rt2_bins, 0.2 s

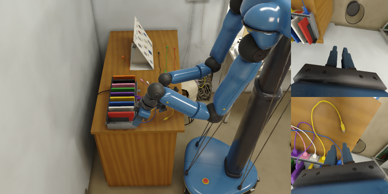R 447 30 849, 9 6 -99, -65 76 -2, 21. L 534 308 1026, 42 5 -91, -12 99 0, 18. Base. Camera 342 1067 1915, 13 -72 -68, -99 -17 -1

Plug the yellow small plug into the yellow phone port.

0 109 130 125 127 133 148 199 128 128 128 128 128 128 207 128 128 128
